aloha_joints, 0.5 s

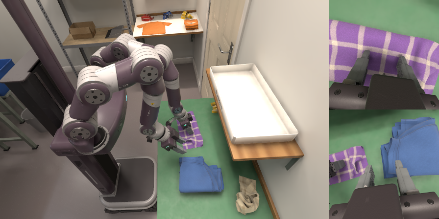R joints -14 35 31 128 11 -53 5, 411 -135 911, 62 0 -78, 0 -100 0, 44. L joints -22 58 29 87 39 -16 -9, 470 67 778, 35 5 -94, 14 -99 0, 56. Torso joints 773. Base. Camera 372 -583 1653, -4 68 -73, 100 -2 -7
[-0.378, 1.011, 0.510, 1.522, 0.675, -0.277, -0.163, 0.60, -0.252, 0.617, 0.541, 2.236, 0.196, -0.921, 0.079, 0.47, 0.773, 0.000, 0.000, 0.000]

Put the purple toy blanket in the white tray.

[-0.376, 1.017, 0.507, 1.518, 0.676, -0.276, -0.166, 0.49, -0.252, 0.617, 0.540, 2.235, 0.195, -0.919, 0.079, 0.47, 0.772, 0.000, 0.000, 0.000]
